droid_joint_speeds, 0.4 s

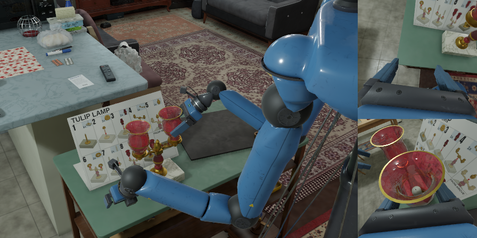R joints -9 6 111 29 -75 146, 565 -21 955, 54 55 -64, 72 -70 0, 80. L joints 25 5 106 27 -88 133, 533 327 879, 51 -27 -82, -45 -89 2, 94. Torso joints 678. Base. Camera -124 999 1783, 46 -71 -54, -84 -55 0

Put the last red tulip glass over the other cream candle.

[0.09, -0.18, -0.04, 0.30, 0.36, -0.27, 0.21, 0.00, 0.00, -0.01, 0.00, 0.00, 0.00, 0.00, 0.000, 0.000, 0.000, 0.000]
